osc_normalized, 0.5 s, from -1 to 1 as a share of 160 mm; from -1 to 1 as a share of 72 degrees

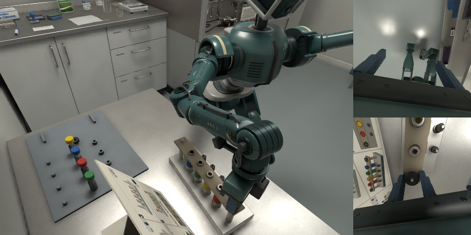R 570 -415 123, 0 -1 -100, -47 88 -1, 32. L 377 177 289, 0 0 -100, 0 -100 0, 110. Base. Camera 775 -654 606, -72 28 -63, 35 94 3

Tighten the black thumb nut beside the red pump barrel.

[-0.001, 0.002, -0.004, 0.001, 0.000, 0.152, 0.31, 0.000, 0.000, 0.000, 0.000, 0.000, 0.000, -1.00, 0.000, 0.000, 0.000]
